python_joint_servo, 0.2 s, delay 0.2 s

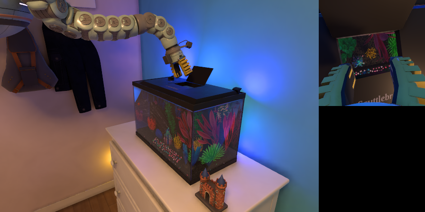R joints -91 20 31 7 15 -27 -8, 641 325 349, 40 5 -92, 68 -69 25, 49. Torso joints 1000. Camera 735 -506 482, -23 92 -32, 97 23 -2
arm.servo_j([-1.596, 0.344, 0.543, 0.127, 0.270, -0.476, -0.145])
arm.gripper.move(0.049)
torso.move(1.000)

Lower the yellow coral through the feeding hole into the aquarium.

arm.servo_j([-1.596, 0.244, 0.637, 0.226, 0.639, -0.551, 0.024])
arm.gripper.move(0.060)
